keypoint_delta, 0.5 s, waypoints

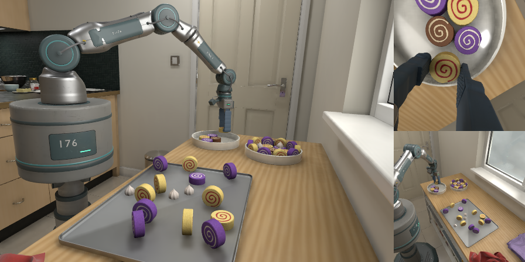R 137 273 1224, 0 100 -1, -22 1 97, 50. Base. Camera 335, 1 23 97, 100 -3 0

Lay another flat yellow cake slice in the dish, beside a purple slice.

R501537499499499505499499495 B500500500
